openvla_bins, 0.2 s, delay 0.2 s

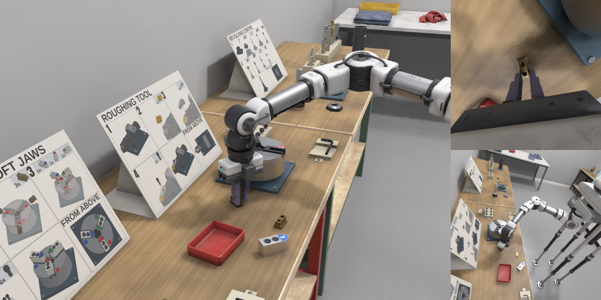R 40 128 1259, 1 90 43, 83 -25 50, 16. Base. Camera 688, -1 -90 -43

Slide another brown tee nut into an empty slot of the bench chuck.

128 130 129 128 128 128 1 128 128 128
